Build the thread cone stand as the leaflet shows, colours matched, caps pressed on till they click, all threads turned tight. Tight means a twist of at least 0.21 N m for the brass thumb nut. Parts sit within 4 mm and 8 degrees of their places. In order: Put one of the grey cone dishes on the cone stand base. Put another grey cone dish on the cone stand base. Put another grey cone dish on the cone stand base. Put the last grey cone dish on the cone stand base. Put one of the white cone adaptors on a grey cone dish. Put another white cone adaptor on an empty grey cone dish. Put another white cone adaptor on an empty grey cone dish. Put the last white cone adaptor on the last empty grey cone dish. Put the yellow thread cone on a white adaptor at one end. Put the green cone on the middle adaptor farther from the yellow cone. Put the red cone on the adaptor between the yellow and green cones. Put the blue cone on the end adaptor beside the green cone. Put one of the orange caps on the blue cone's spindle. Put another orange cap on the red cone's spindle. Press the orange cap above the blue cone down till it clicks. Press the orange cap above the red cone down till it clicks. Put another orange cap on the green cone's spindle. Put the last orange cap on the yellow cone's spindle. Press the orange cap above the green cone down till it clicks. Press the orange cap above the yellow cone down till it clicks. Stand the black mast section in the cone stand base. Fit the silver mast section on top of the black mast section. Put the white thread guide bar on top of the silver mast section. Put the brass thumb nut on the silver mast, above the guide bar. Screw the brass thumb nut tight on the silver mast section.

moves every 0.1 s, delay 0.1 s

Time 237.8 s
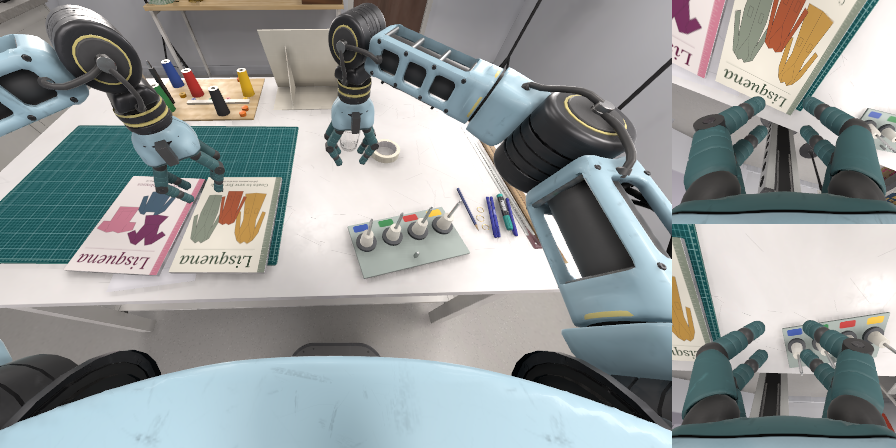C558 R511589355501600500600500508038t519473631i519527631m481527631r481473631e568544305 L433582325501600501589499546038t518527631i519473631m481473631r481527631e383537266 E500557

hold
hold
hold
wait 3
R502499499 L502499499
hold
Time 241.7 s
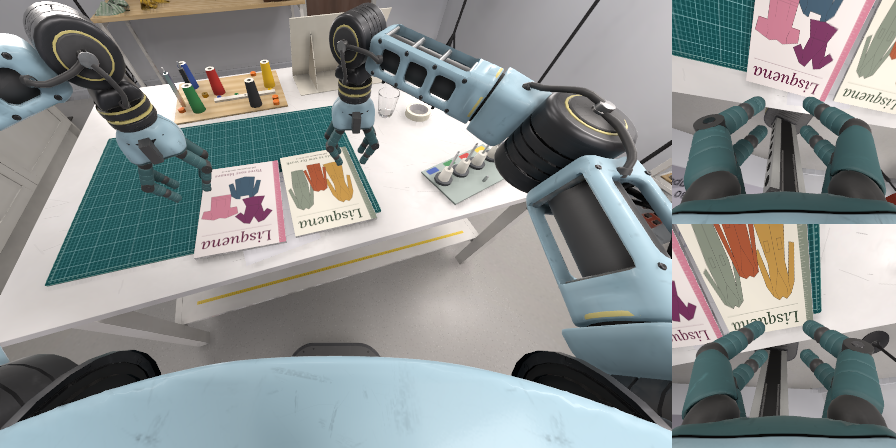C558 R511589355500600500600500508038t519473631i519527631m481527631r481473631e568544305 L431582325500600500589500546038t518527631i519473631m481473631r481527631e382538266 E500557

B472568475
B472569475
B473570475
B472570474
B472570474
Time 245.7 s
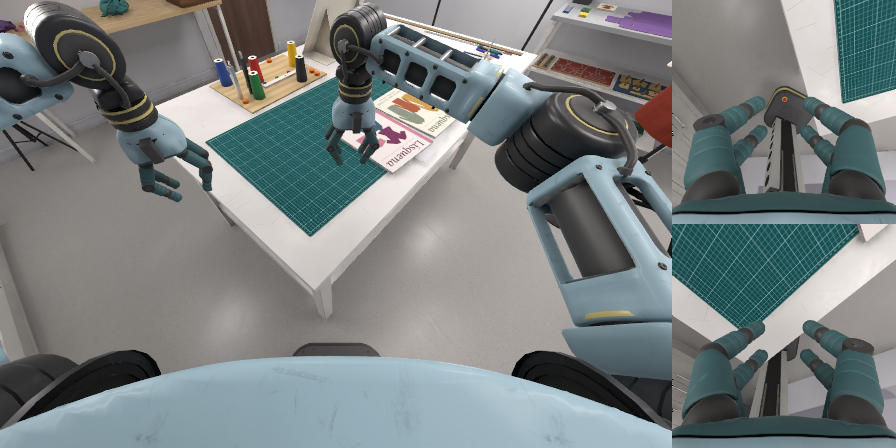C558 R511589355501600500600499508038t519473631i519527631m481527631r481473631e569544305 L431582325501600500589499546038t518527631i519473631m481473631r481527631e383538266 E500557

B501506498
B502509497
B502512497
B503514496
B504517495
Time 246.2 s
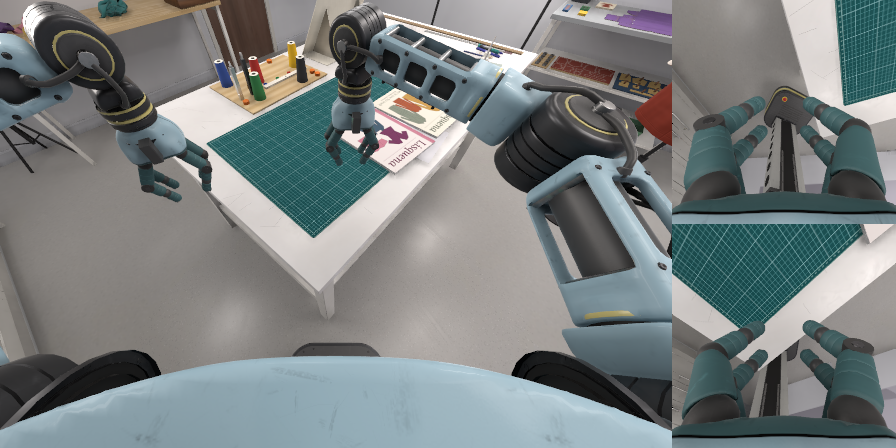C558 R511589355500600500600500508038t519473631i519527631m481527631r481473631e568544305 L431582325500600500589500546038t518527631i519473631m481473631r481527631e383538266 E500557

B504520493
B505523492
B505526492
B506529492
B506531491
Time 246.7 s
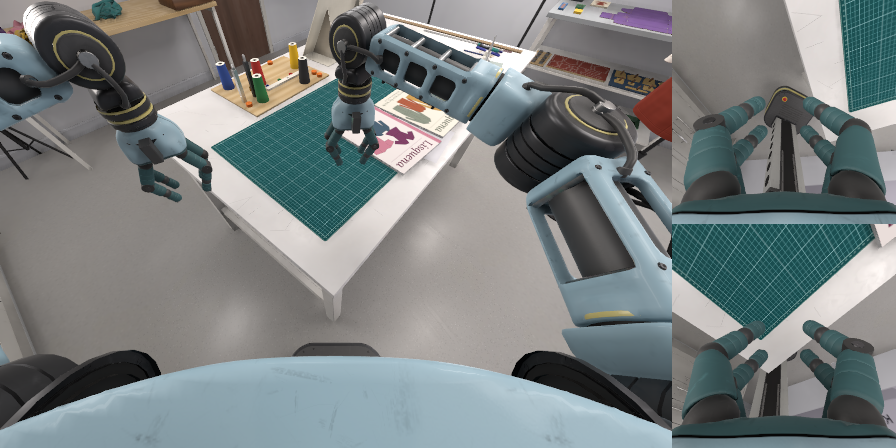C558 R511589355500600500600500508038t519473631i519527631m481527631r481473631e569544305 L431582325500600500589500546038t518527631i519473631m481473631r481527631e384538265 E500557

B507533489
B508536488
B508538488
B508541488
B509543487
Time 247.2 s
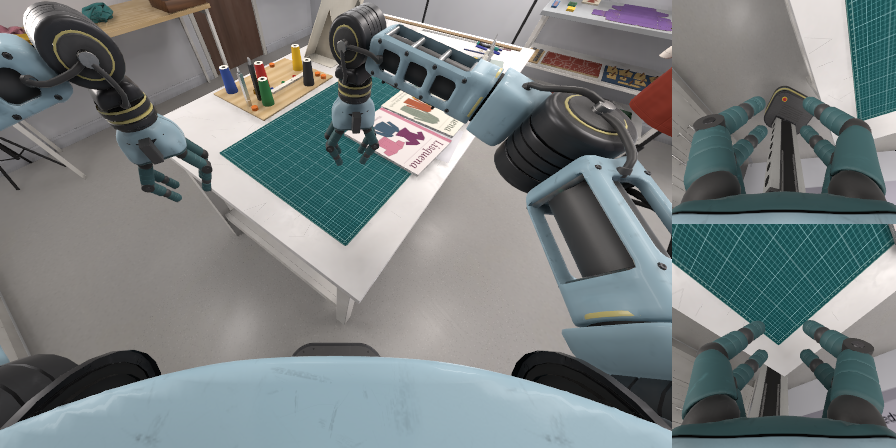C558 R511589355500600500600500508038t519473631i519527631m481527631r481473631e569544304 L431582325500600500589500546038t518527631i519473631m481473631r481527631e384538265 E500557

B510545486
B510547485
B511550484
B511552484
B511553484
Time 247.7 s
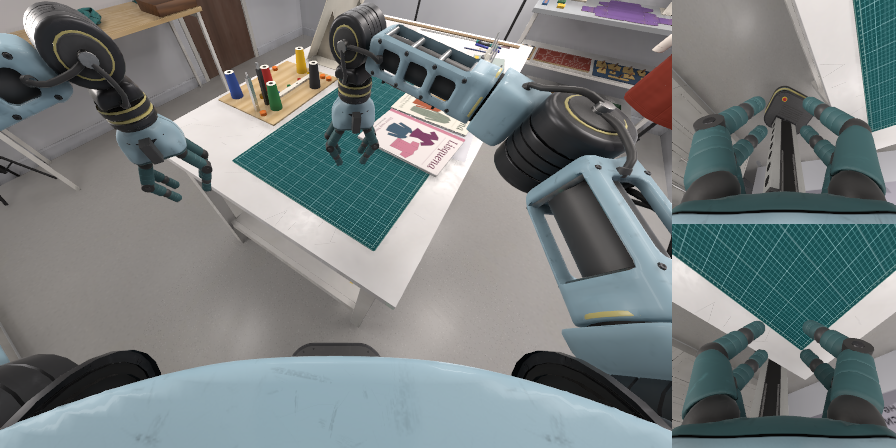C558 R511589355500600500600500508038t519473631i519527631m481527631r481473631e570544305 L431582325500600500589500546038t518527631i519473631m481473631r481527631e385538265 E500557

B512555483
B513557482
B513559482
B513560481
B513561481
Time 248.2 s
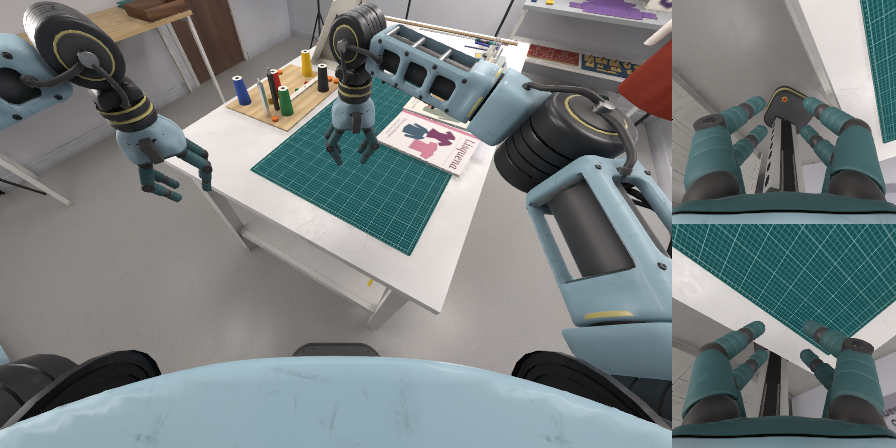C558 R511589355500600500600500508038t519473631i519527631m481527631r481473631e570544304 L431582325500600500589500546038t518527631i519473631m481473631r481527631e385538264 E500557

B513562480
B514564480
B514565480
B515566480
B515567479
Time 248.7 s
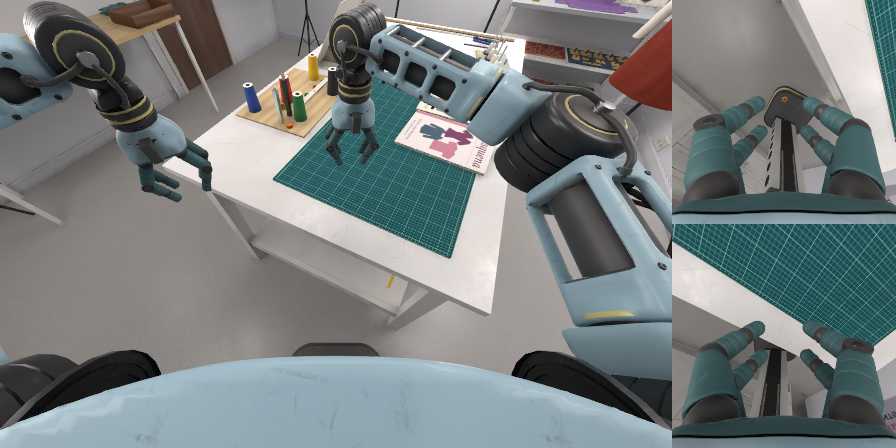C558 R511589355500600500600500508038t519473631i519527631m481527631r481473631e571544305 L431582325500600500589500546038t518527631i519473631m481473631r481527631e386538264 E500557

B515568479
B515568479
B515568479
B515569478
B515570478
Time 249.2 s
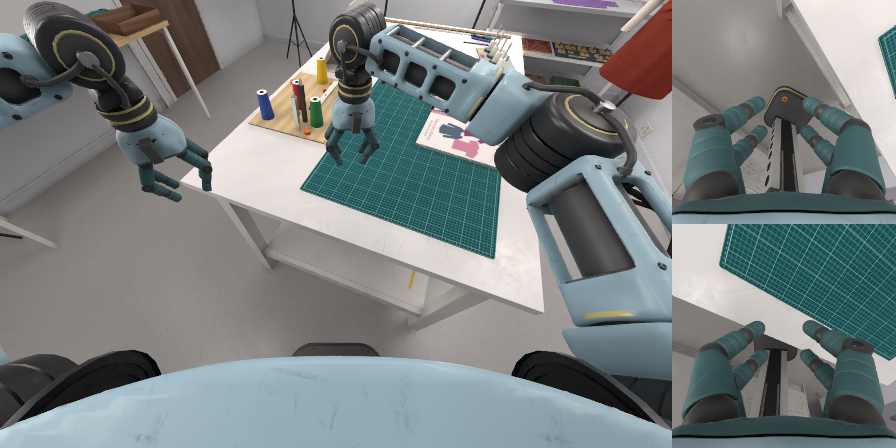C558 R511589355500600500600500508038t519473631i519527631m481527631r481473631e568544305 L431582325500600500589500546038t518527631i519473631m481473631r481527631e383538266 E500557

B515570478
B515570478
B515569478
B516569479
B516569479
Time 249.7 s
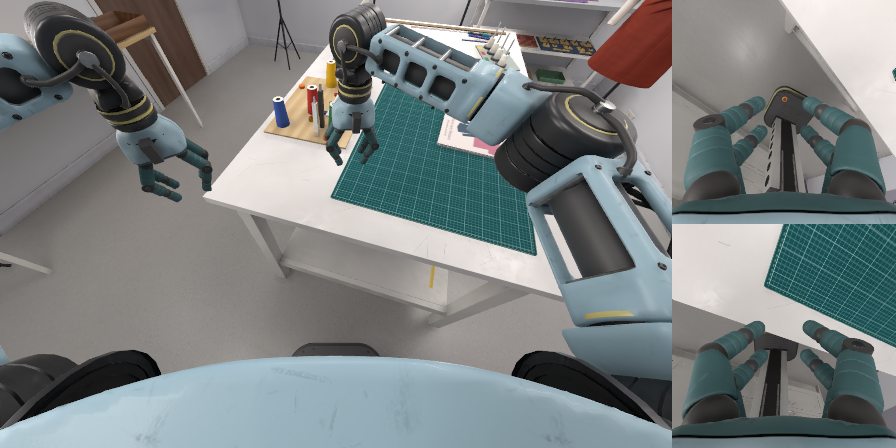C558 R511589355501600500600500508038t519473631i519527631m481527631r481473631e571544305 L431582325501600500589499546038t518527631i519473631m481473631r481527631e386538264 E500557

B515569478
B514568478
B515567479
B515567480
B514566480
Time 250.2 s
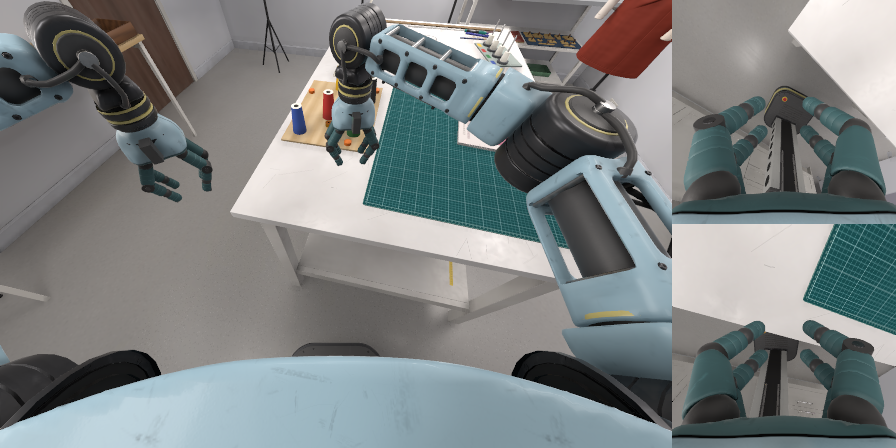C558 R511589355500600500600500508038t519473631i519527631m481527631r481473631e571544305 L431582325500600500589499546038t518527631i519473631m481473631r481527631e386538265 E500557

B514565480
B514564480
B514563480
B513561481
B513559481
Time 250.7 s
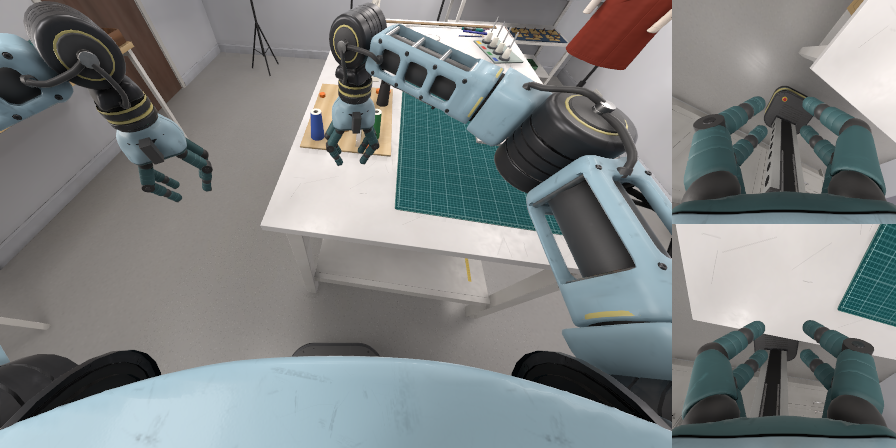C558 R511589355500600500600500508038t519473631i519527631m481527631r481473631e571544305 L431582325500600500589500546038t518527631i519473631m481473631r481527631e386538264 E500557

B513558482
B512557482
B512555483
B511553483
B511551484
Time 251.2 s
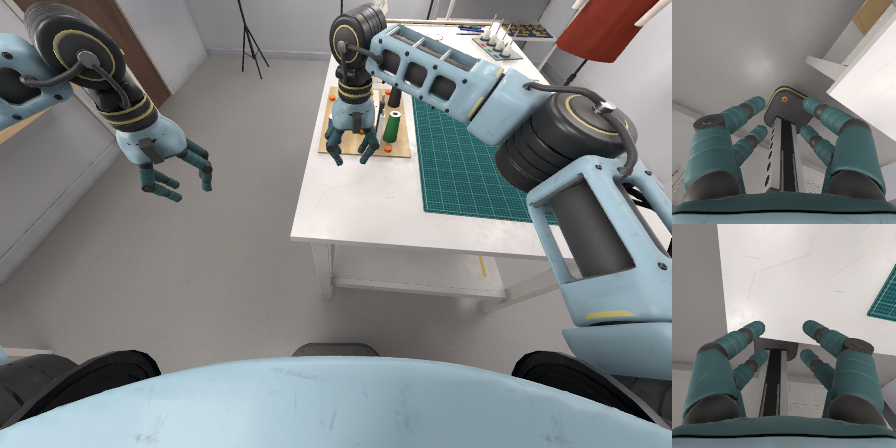C558 R511589355500600500600500508038t519473631i519527631m481527631r481473631e571544304 L431582325501600500589499546038t518527631i519473631m481473631r481527631e385538265 E500557

B510549485
B510547486
B510545486
B509543487
B508540487
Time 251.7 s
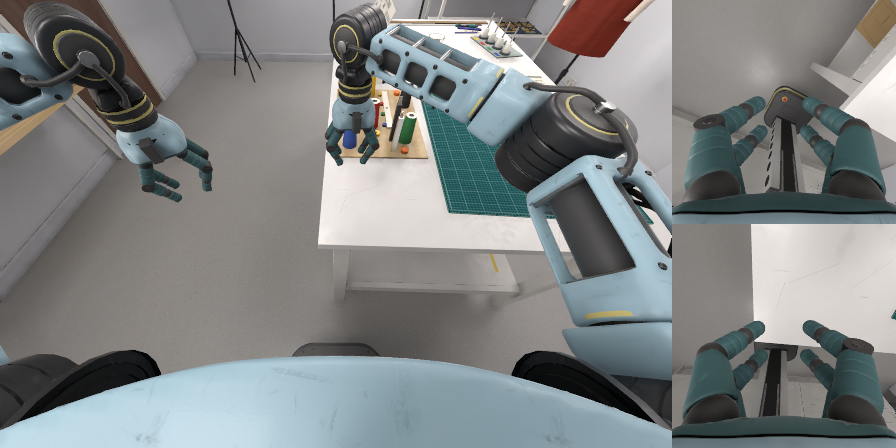C558 R511589355500600500600500508038t519473631i519527631m481527631r481473631e568544305 L431582325500600500589500546038t518527631i519473631m481473631r481527631e383538266 E500557

B508538488
B508536489
B507533490
B506530490
B506528491
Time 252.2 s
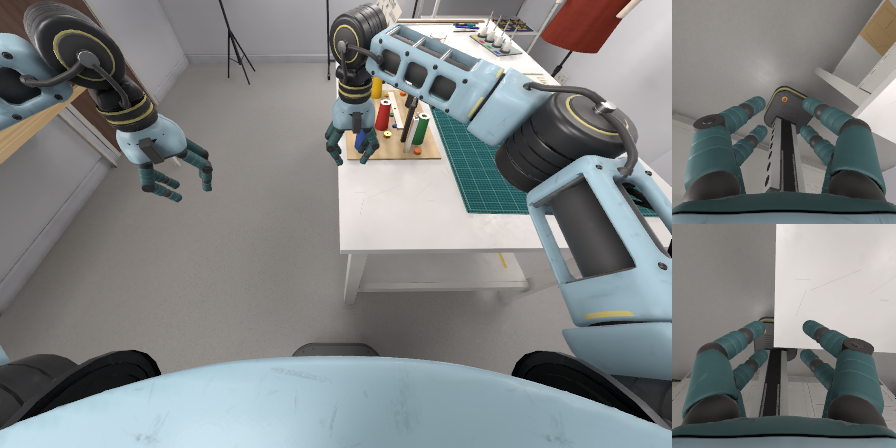C558 R511589355501600500600499508038t519473631i519527631m481527631r481473631e570544304 L431582325501600500589499546038t518527631i519473631m481473631r481527631e384538265 E500557

B505525492
B505522493
B504520494
B504517495
B503514496
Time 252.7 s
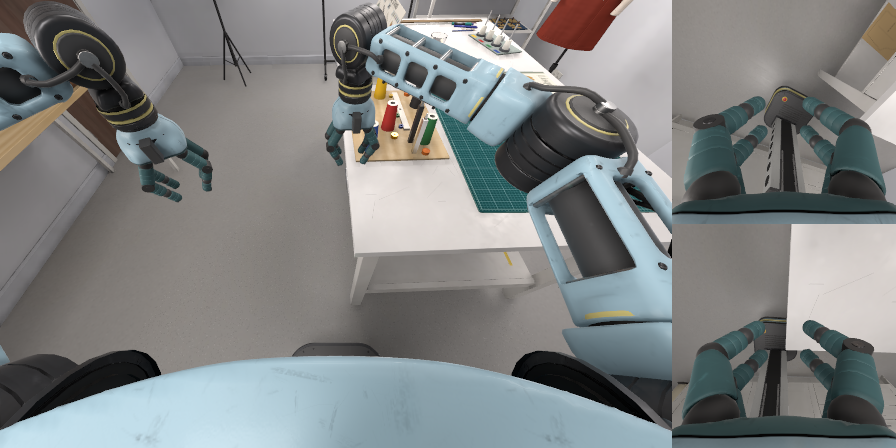C558 R511589355500600500600500508038t519473631i519527631m481527631r481473631e569544304 L431582325500600500589500546038t518527631i519473631m481473631r481527631e384538265 E500557

B502511497
B501509497
B501506498
hold
B501502498
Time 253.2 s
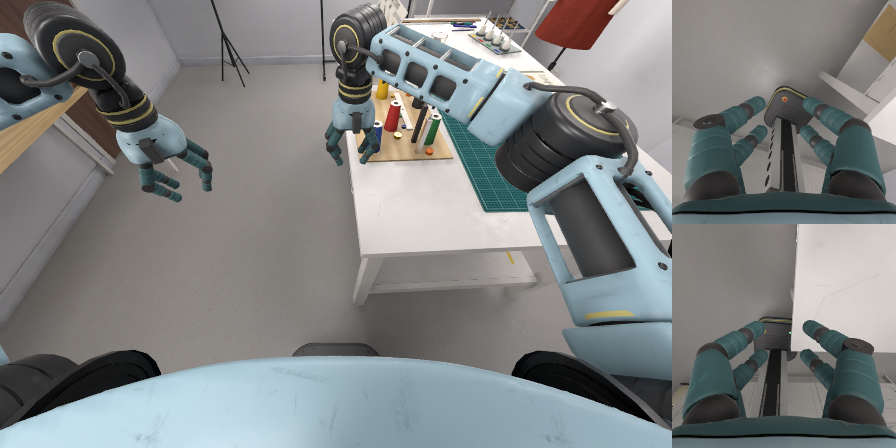C558 R511589355500600500600500508038t519473631i519527631m481527631r481473631e569544305 L431582325500600500589499546038t518527631i519473631m481473631r481527631e383538266 E500557

B503504495
B506509491
B509513486
B511518481
B514522477
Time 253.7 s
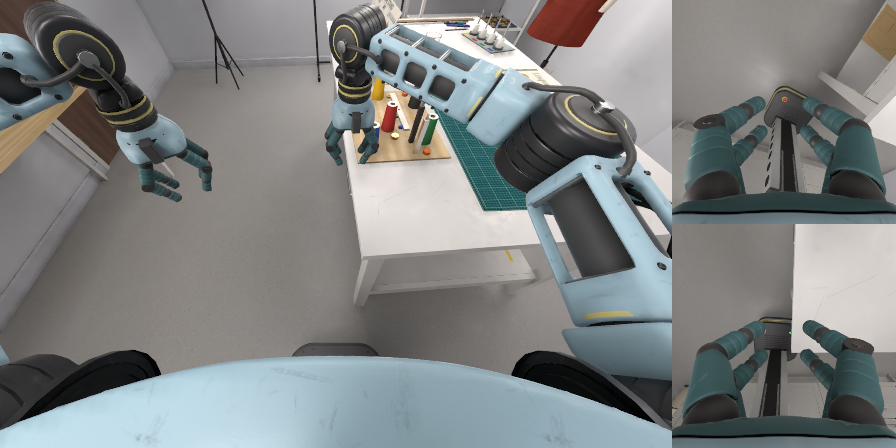C558 R511589355500600500600500508038t519473631i519527631m481527631r481473631e568544305 L431582325500600500589500546038t518527631i519473631m481473631r481527631e383538265 E500557

B517526473
B520529469
B522533464
B525536460
B527540457
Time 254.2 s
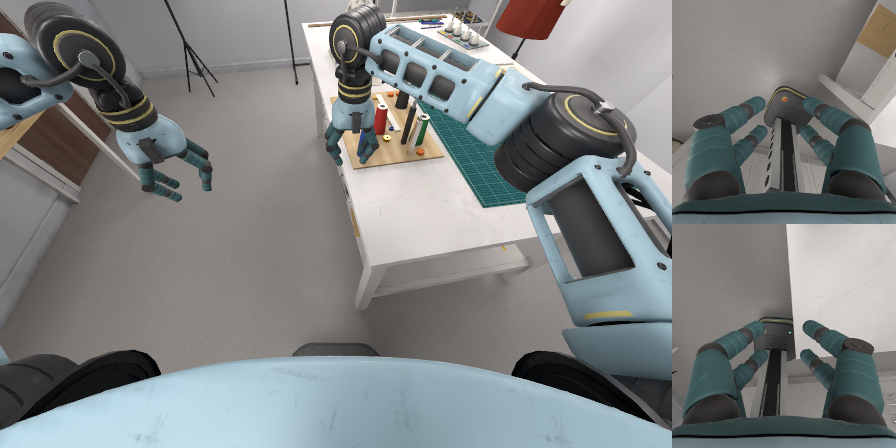C558 R511589355500600500600500508038t519473631i519527631m481527631r481473631e568544305 L431582325500600500589500546038t518527631i519473631m481473631r481527631e384538263 E500557

B530543454
B532546450
B534548447
B535551445
B537553442
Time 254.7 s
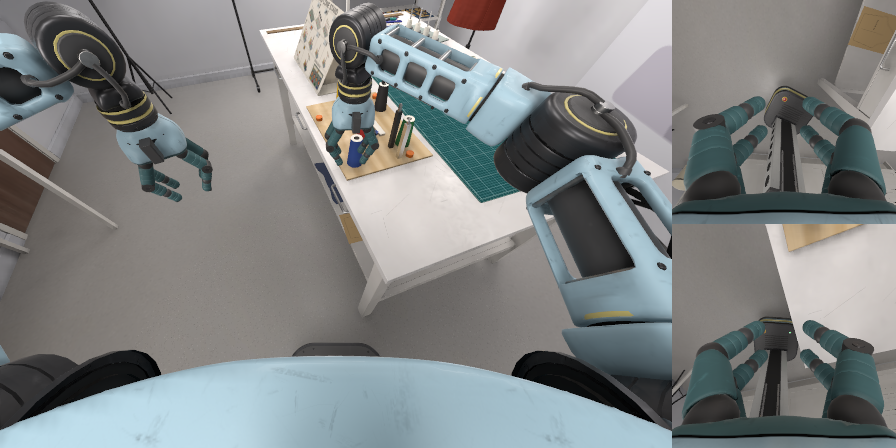C558 R511589355500600500600500508038t519473631i519527631m481527631r481473631e569544305 L431582325500600500589500546038t518527631i519473631m481473631r481527631e385538262 E500557

B539555440
B541557438
B542559436
B543560434
B544561433
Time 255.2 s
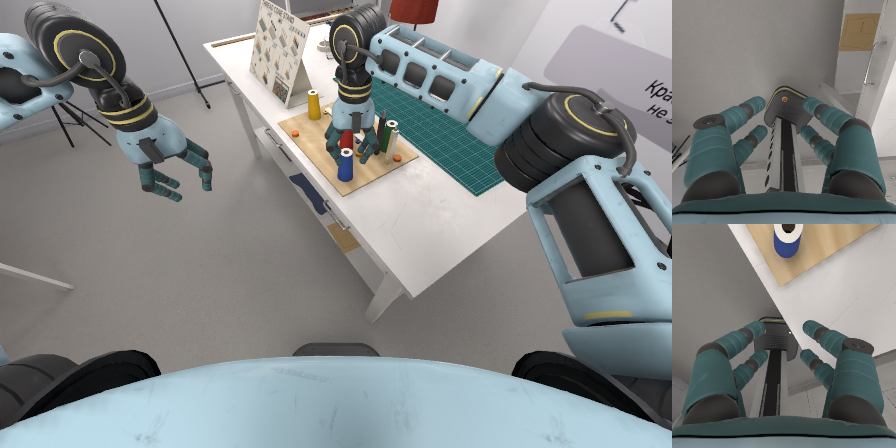C558 R511589355500600500600500508038t519473631i519527631m481527631r481473631e569544305 L431582325500600500589500546038t518527631i519473631m481473631r481527631e385538261 E500557

B544561432
B545562432
B545562432
B545562432
B544561432
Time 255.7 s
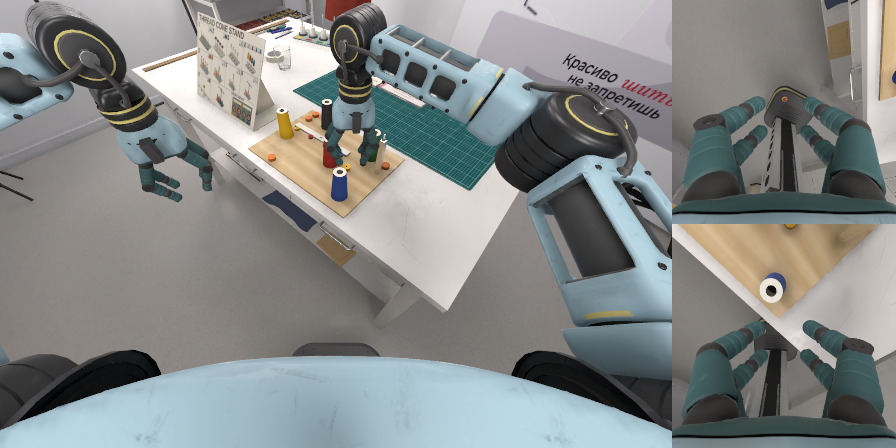C558 R511589355500600500600500508038t519473631i519527631m481527631r481473631e568544305 L431582325500600500589500546038t518527631i519473631m481473631r481527631e383538266 E500557

B543561433
B543560434
B542559436
B541557437
B539555439
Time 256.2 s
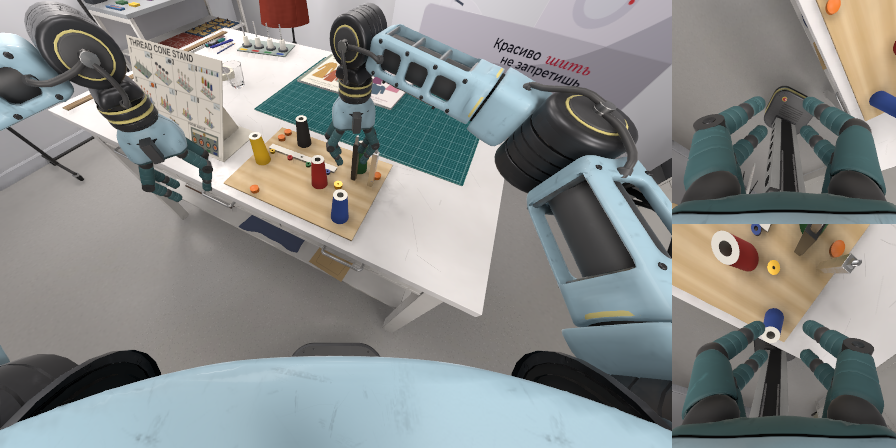C558 R511589355500600500600500508038t519473631i519527631m481527631r481473631e570544304 L431582325500600500589500546038t518527631i519473631m481473631r481527631e385537261 E500557

B538554441
B536552444
B535549446
B533546449
B530544453
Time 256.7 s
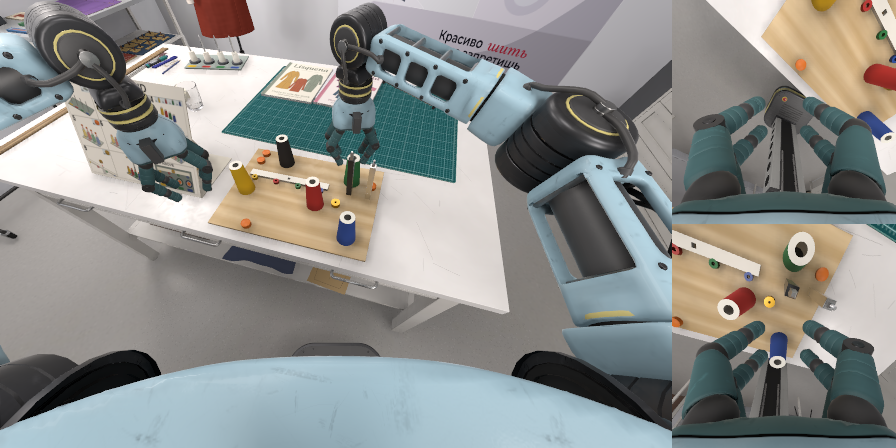C558 R511589355501600500600500508038t519473631i519527631m481527631r481473631e570544304 L431582325501600500589499546038t518527631i519473631m481473631r481527631e385538262 E500557

B527541457
B525537460
B523534463
B521530467
B518526472
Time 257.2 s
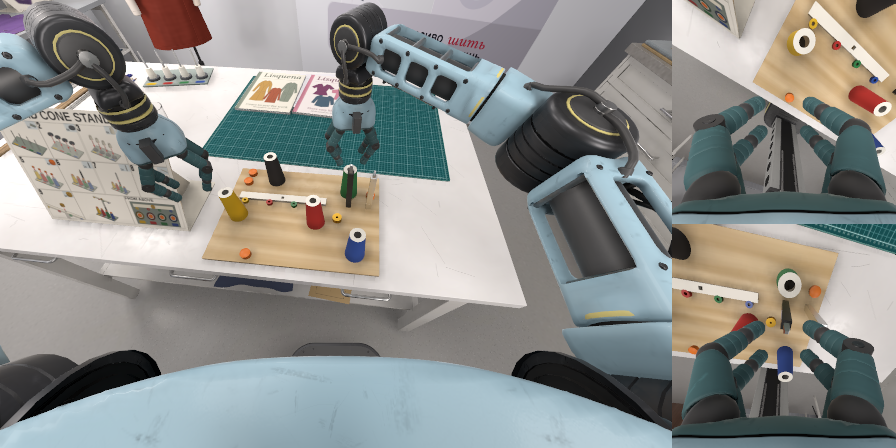C558 R511589355500600500600500508038t519473631i519527631m481527631r481473631e569544304 L431582325500600500589500546038t518527631i519473631m481473631r481527631e384537263 E500557

B515522476
B512519480
B509515485
B506510490
B504505494
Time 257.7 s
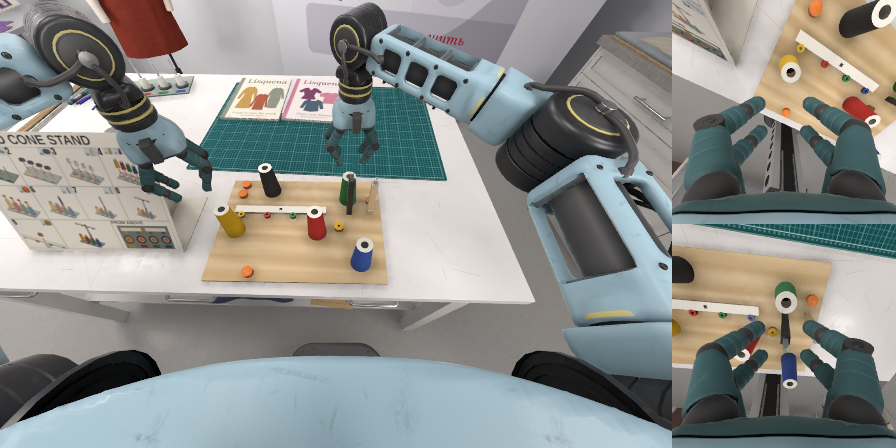C558 R511589355500600500600500508038t519473631i519527631m481527631r481473631e569544304 L431582324500600500589500546038t518527631i519473631m481473631r481527631e383537265 E500557

hold
hold
hold
hold
hold
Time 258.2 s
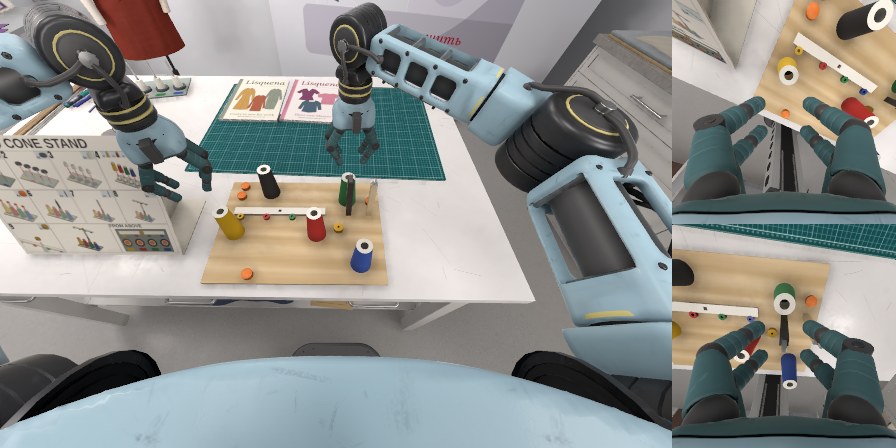C558 R511589355500600500600500508038t519473631i519527631m481527631r481473631e568544305 L431582325500600500589500546038t518527631i519473631m481473631r481527631e382538266 E500557

hold
hold
hold
hold
hold
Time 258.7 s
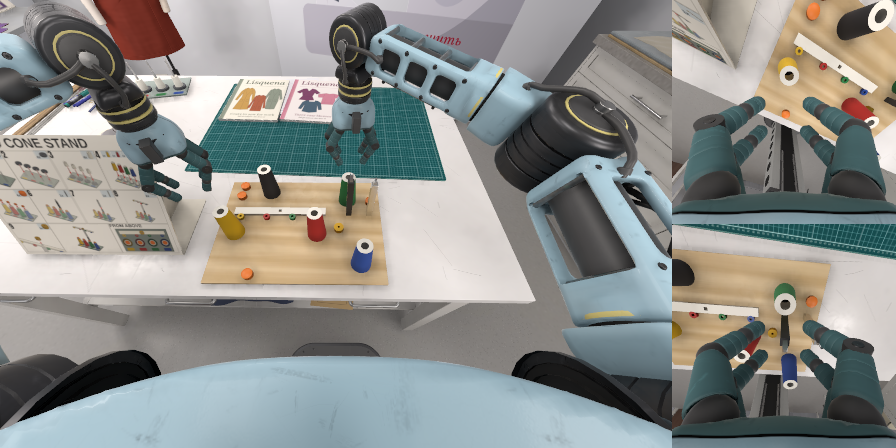C558 R511589355500600500600500508038t519473631i519527631m481527631r481473631e568544305 L431582325500600500589500546038t518527631i519473631m481473631r481527631e382538266 E500557

R501515504 L501511502
R502531509 L501525506
R502542513500501500500 L501543511500501500500
R502541513 L500552514
R502529508 L500550513
R501515503 L500540509
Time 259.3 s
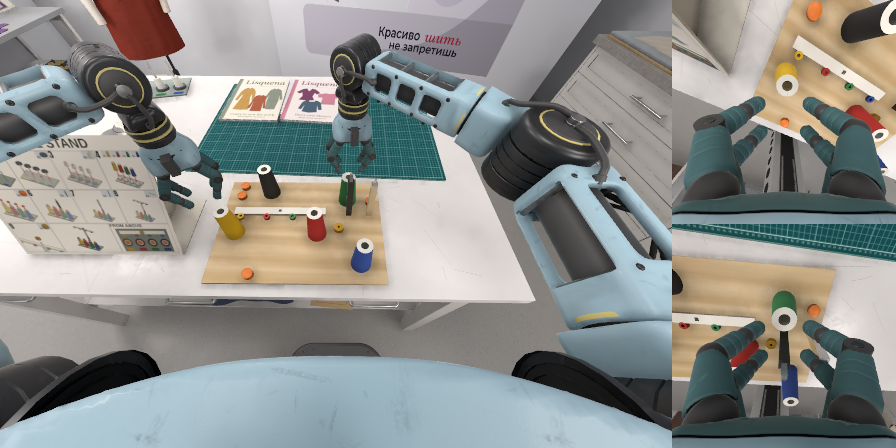C558 R511602359501600499600499507038t519473631i519527631m481527631r481473631e565551305 L431596329500600499589500545038t518527631i519473631m481473631r481527631e383542269 E500557

R501504499501500501500 L501524504
L501511501
hold
hold
hold
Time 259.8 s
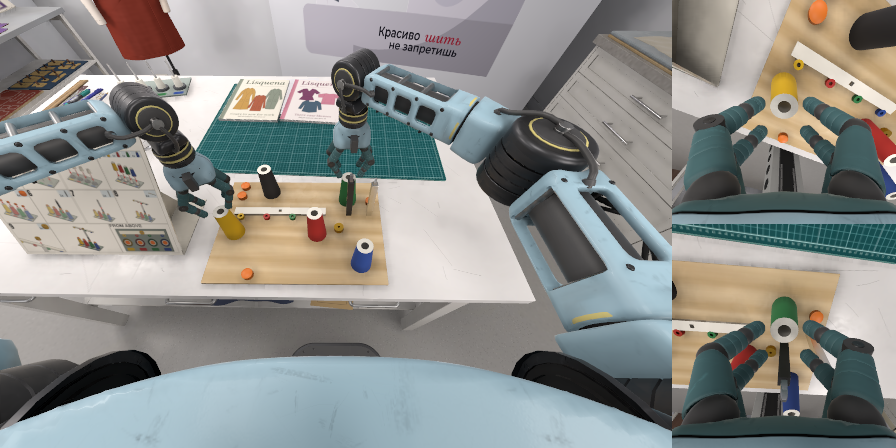C558 R511605360500600500600500507038t519473631i519527631m481527631r481473631e565551305 L431605331501600500589500545038t518527631i519473631m481473631r481527631e384543270 E500557

R501508499 L501507499500501501500
R502516499 L501516499
R502525499 L501525499
R501527499 L501527500e504504507
R501524499 L501524499
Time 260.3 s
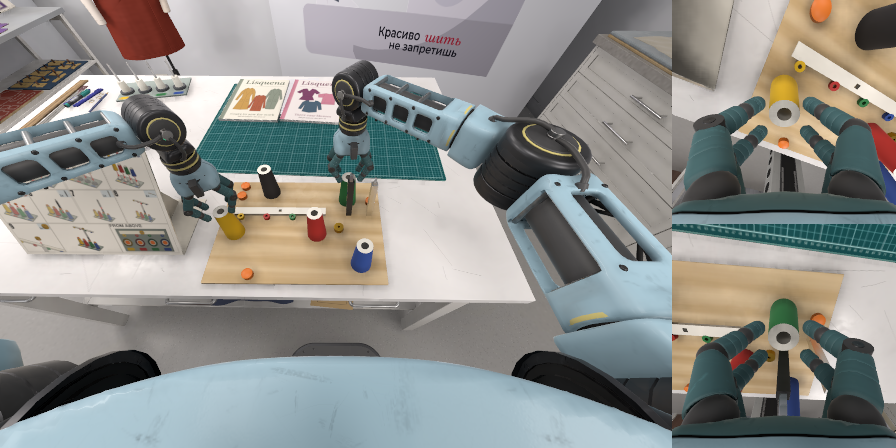C558 R511612360500600500600500507038t519473631i519527631m481527631r481473631e565554305 L431612331500600500590500544038t518527631i519473631m481473631r481527631e384545271 E500557

R501517499 L501517499
R502509499 L501509498
hold
R501501498
Rt500506500i500494500m500494500r500506500 Lt500494500i500506500m500506500r500493500
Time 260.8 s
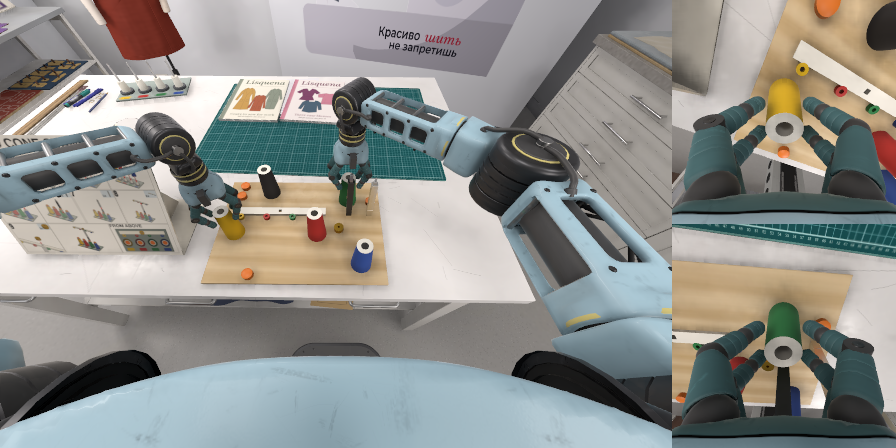C558 R511616360500600500600500507038t519473631i519527631m481527631r481473631e565557305 L431616331500600500590500544038t518527631i519473631m481473631r481527631e385546272 E500557

Rt500512500i500487500m500488500r500512500 Lt500488500i500512500m500512500r500487500
Rt500512500m500488500r500512500 Lt500488500m500512500r500487500
Rt500502499i500497499m500497499r500503499 Lt500498500i500502500m500502500r500497499
Rt500503498i500493497m500493497r500507497 Lt500497498i500505498m500507497r500493497
Rt500507496i500486494m500487494r500513494 L501500499t500493496i500511495m500514494r500487494
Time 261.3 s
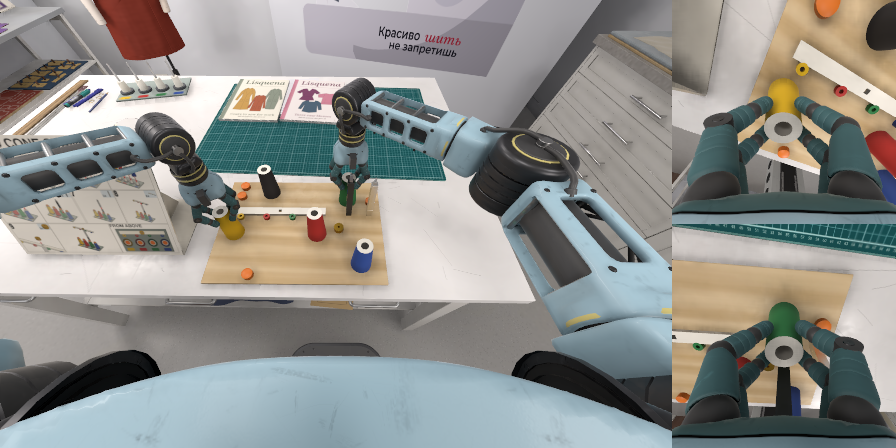C558 R511617360500600500600500507022t519481631i519520632m481519631r481480631e565557305 L431616331500600500590500544022t519519632i519481631m481479632r481519632e385546272 E500557

Rt500510497i500484494m500484494r500516494 Lt500491496i500514494m500517493r500485494
Rt500507498i500488496m500488496r500512496
Li500511496
Rr500512496 Li500512496m500514495
hold
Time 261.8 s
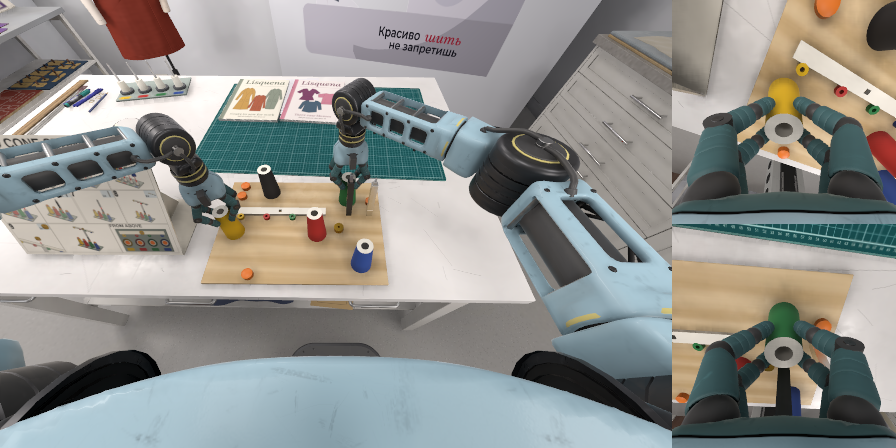C558 R511617360500600500600500507019t519483630i519518631m481517630r481482630e565557305 L431617331500600500590500544017t519517630i519483630m481481630r481517631e385546272 E500557

hold
R501490499 L501490499
R501478499 L501479499
R501459499 L502462499
R501443498 L505448499
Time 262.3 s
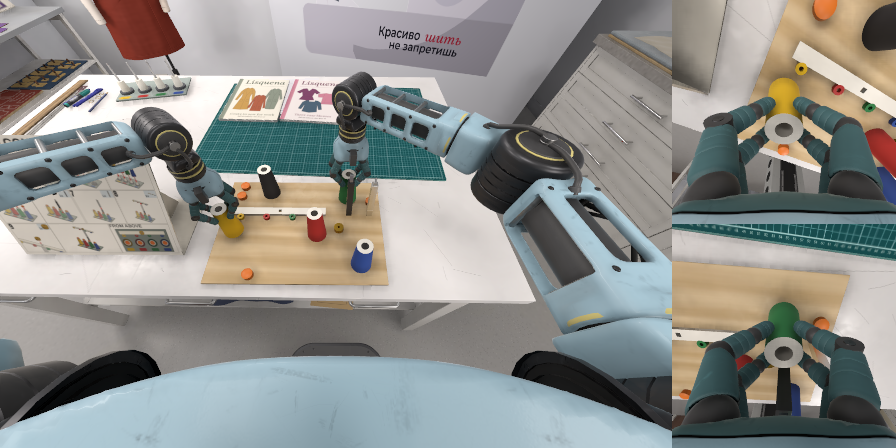C558 R511611360500600500600500507019t519483630i519518631m481517630r481482630e565554305 L431611331500600500590500544017t519517630i519484630m481481630r481517631e384544271 E500557

R501430498t500508497i500486495m500487495r500514495 L517439499
R501423498m500486495r500515495 L531439499
R503421496 L549451500500499500500e523476527
R507422492 L562465501e532476535
R518431480500502500500 L572479502e540479540
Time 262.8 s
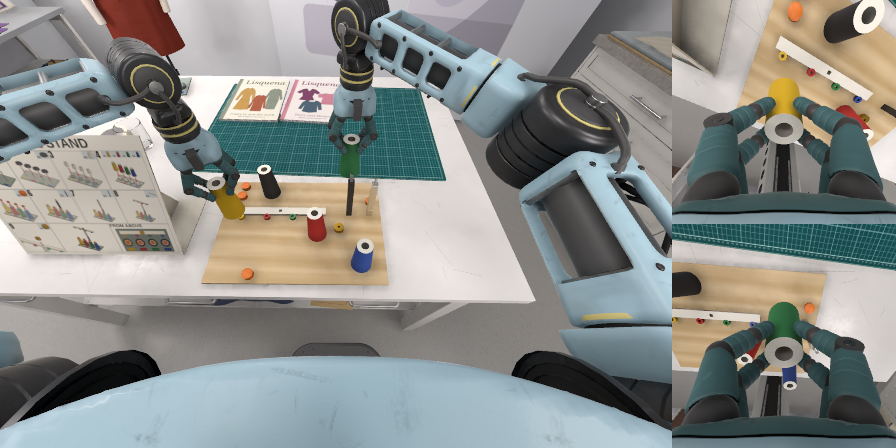C558 R511583360500600500600500507018t519483630i519518631m481517630r481482630e564543305 L442590331500600501589500545017t519517630i519484630m481481630r481517631e388538275 E500557

R531443467500503499500e537466488 L576487502499499500500e545483541
R544463454500504499500e559472483 L578491501499498500500
R552480445499505500500e571477475 L579492500
R555493440499505500500e573487469 L579493501
R556498438498505500500e570495464 L578493501501499499500
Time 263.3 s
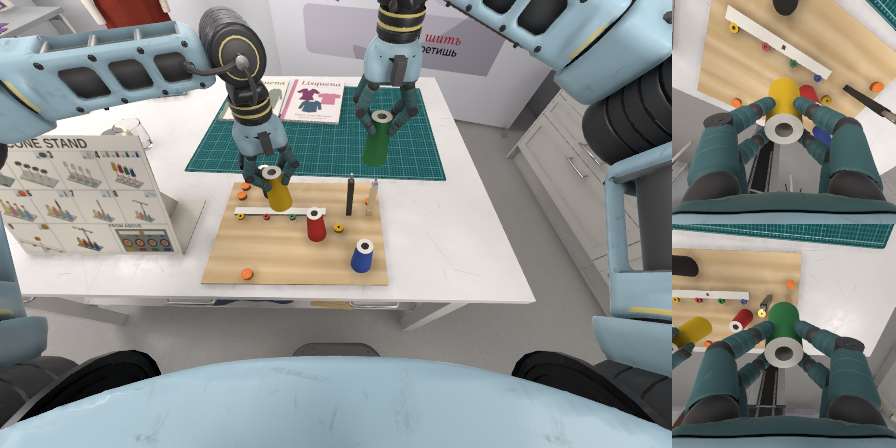C558 R526564344500600502600500502018t519483630i519518631m481517630r481482630e581529299 L473585332499600499589502546017t519517630i519484630m481481630r481517631e406530291 E500557

R556500438498505500500 L577493502501499499500
R555501438498505500500 L577493501501498499500
R555502439498505500500 L576493501
R554505439498505499500 L573494501
R551517443498505499500 L561495501501499499500
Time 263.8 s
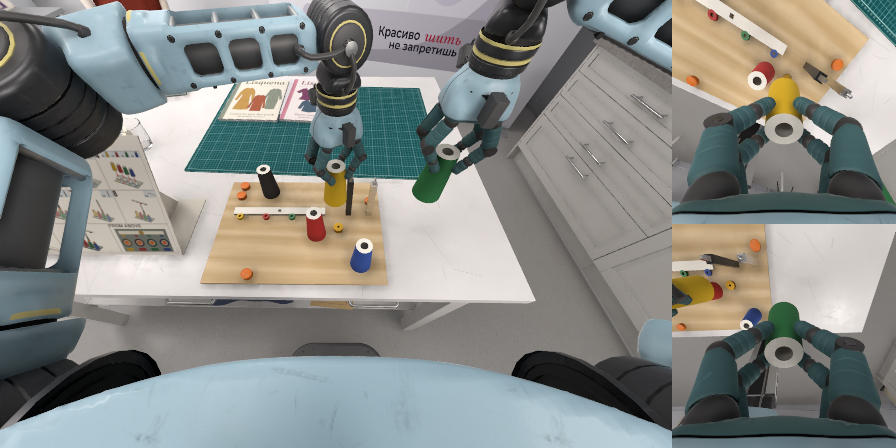C558 R549563319500600501600501495018t519483630i519518631m481517630r481482630e609530282 L505582334498600499588502548017t519517630i519484630m481481630r481517631e433527301 E500557

R544532449499504499500 L546497500
R531551463 L527498500
R517562477
R507560488498501500500
R501548494
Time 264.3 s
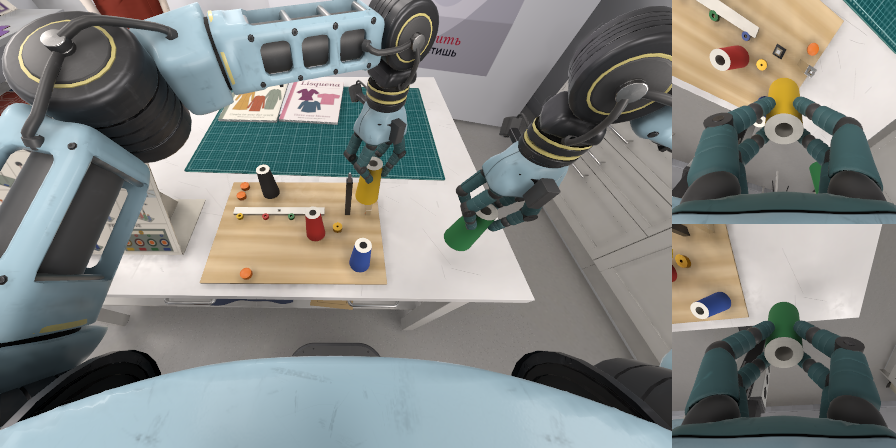C558 R563581303500600501600500491018t519483630i519518631m481517630r481482630e624541262 L520581334499600500587501549017t519517630i519484630m481481630r481517631e451528302 E500557

R500529497
hold
hold
R499500498
hold
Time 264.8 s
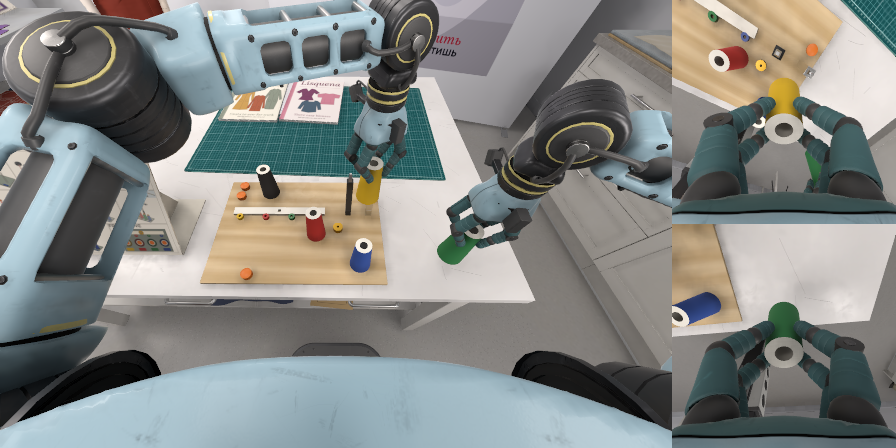C558 R564591302500600500600500490018t519483630i519518631m481517630r481482630e626545258 L520581334499600500587501549017t519517630i519484630m481481630r481517631e451528301 E500557

hold
hold
hold
R497499499 L497499499
hold
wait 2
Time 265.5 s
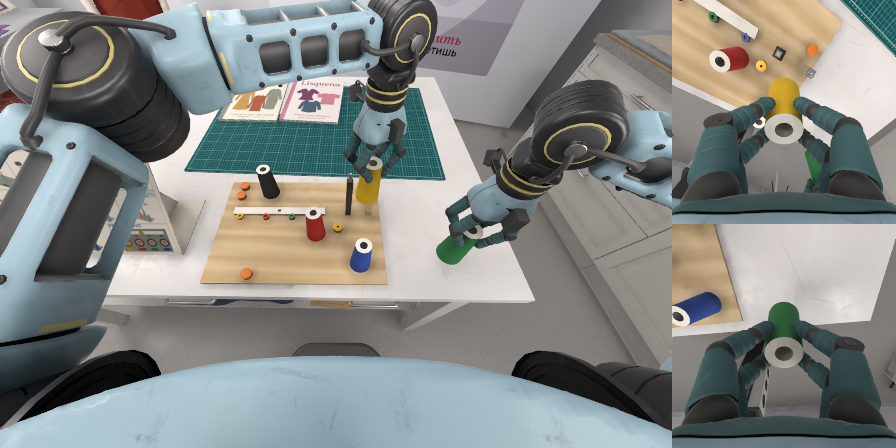C558 R564591302500600500600500491018t519483630i519518631m481517630r481482630e626545259 L520581335499600500587501549017t519517630i519484630m481481630r481517631e451528301 E500557

hold
hold
B499497502
B497493506
B495487510
B492480514
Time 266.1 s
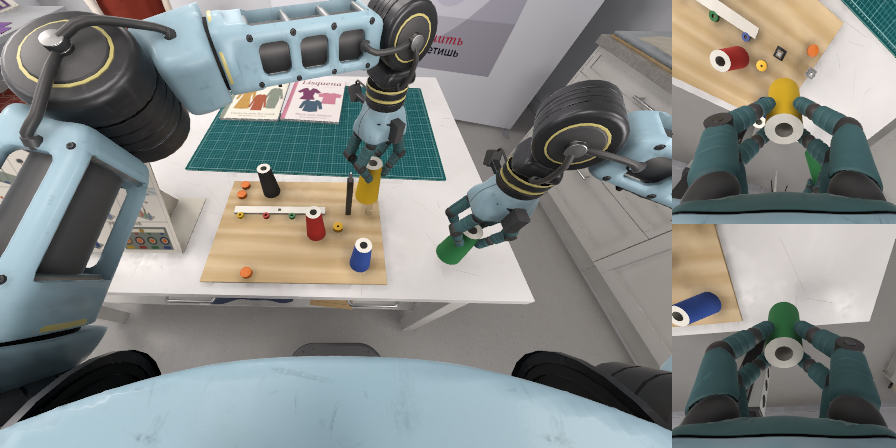C558 R564591302500600500600500490018t519483630i519518631m481517630r481482630e626545258 L520581334499600500587501549017t519517630i519484630m481481630r481517631e452528301 E500557

B490474518
B488469523
B486464527
B485459531
Rt499507498i501485494m501486495r501515494 B483454534
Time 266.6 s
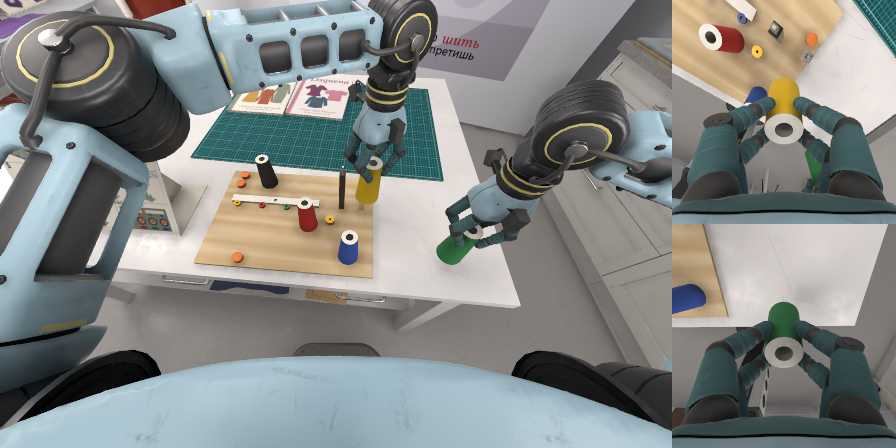C558 R564591302500600500600500490018t519483630i519518631m481517630r481482630e624545258 L520581334499600500587501549017t519517630i519484630m481481630r481517631e450528303 E500557

B482450536
B480447539
B479443542
R499499499 B478440544
B478438546
